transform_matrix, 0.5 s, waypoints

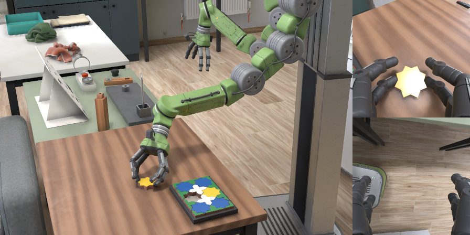R 334 -381 129, 19 -8 -98, 27 -95 13, 126, tips 18 -74 147, 18 74 147, -18 74 147, -18 -74 147. L 656 457 31, 38 66 -64, 87 -50 0, 43, tips 18 30 147, 18 -29 146, -18 -31 147, -18 31 147. Base. Camera 729 1825 852, -12 -90 -41, -99 14 -3
right matrix: 0.943 0.271 0.193 0.334 0.291 -0.953 -0.083 -0.381 0.161 0.135 -0.978 0.129; gripper: 0.126; thumb: 0.018 -0.074 0.147; index: 0.018 0.074 0.147; middle: -0.018 0.074 0.147; ring: -0.018 -0.074 0.147
left matrix: 0.321 0.868 0.380 0.656 0.558 -0.497 0.665 0.457 0.766 -0.001 -0.643 0.031; gripper: 0.043; thumb: 0.018 0.030 0.147; index: 0.018 -0.029 0.146; middle: -0.018 -0.031 0.147; ring: -0.018 0.031 0.147
base: 0.000 0.000 0.000

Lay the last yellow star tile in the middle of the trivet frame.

right matrix: 0.943 0.271 0.194 0.334 0.292 -0.953 -0.084 -0.381 0.162 0.136 -0.977 0.129
left matrix: 0.321 0.867 0.380 0.656 0.557 -0.498 0.664 0.457 0.766 -0.001 -0.643 0.031; gripper: 0.019; thumb: 0.018 0.027 0.147; index: 0.018 -0.027 0.147; middle: -0.018 -0.027 0.146; ring: -0.018 0.027 0.146
